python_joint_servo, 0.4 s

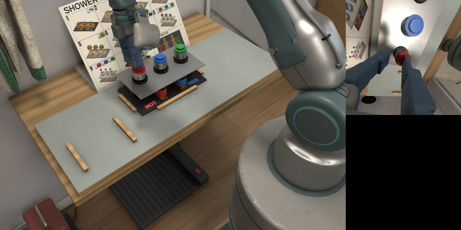R joints -11 40 91 2 59 -82, 574 112 157, -18 -1 -98, -98 -3 18, 33. Torso joints 185. Camera -151 469 773, 57 -38 -73, -58 -81 -4
arm.servo_j([-0.190, 0.692, 1.594, 0.032, 1.031, -1.435])
arm.gripper.move(0.033)
torso.move(0.185)

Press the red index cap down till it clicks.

arm.servo_j([-0.200, 0.530, 1.680, 0.032, 1.098, -1.423])
arm.gripper.move(0.060)
